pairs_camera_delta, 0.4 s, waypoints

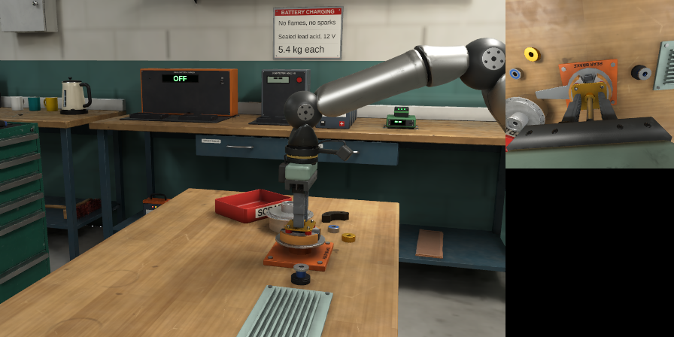R 99 103 1088, 0 98 21, -27 20 -94, 32. Camera 406, 0 -98 -21

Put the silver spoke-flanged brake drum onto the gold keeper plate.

position x=+0 y=-83 z=-15 rotation rx=-0.1 ry=+0.0 rz=-0.1
